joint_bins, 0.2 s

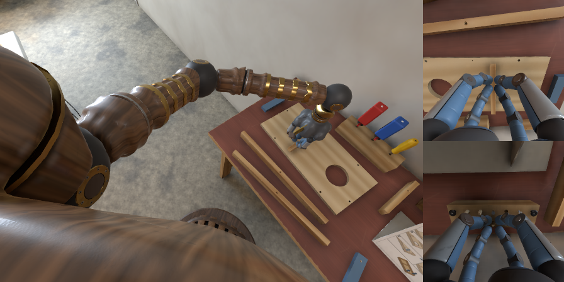R joints 83 63 -85 62 64 -81 -33, 546 -808 65, 0 0 -100, 97 23 0, 18, tips 0 -19 179, 19 0 179, 0 19 179, -18 0 179. L joints 5 61 -88 84 61 -89 -2, 603 -161 105, 0 1 -100, -17 99 0, 12, tips 0 16 179, 16 0 179, 0 -16 179, -16 0 179. Torso joints 453. Base. Camera 94 20 877, 41 19 -89, 41 -91 0

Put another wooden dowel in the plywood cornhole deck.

128 128 128 128 128 128 128 12 128 132 128 124 128 128 128 124 128 132 128 128 128 128 128 128 128 128 128 16 128 128 128 128 128 128 128 128 128 128 128 128 128 128 128 128
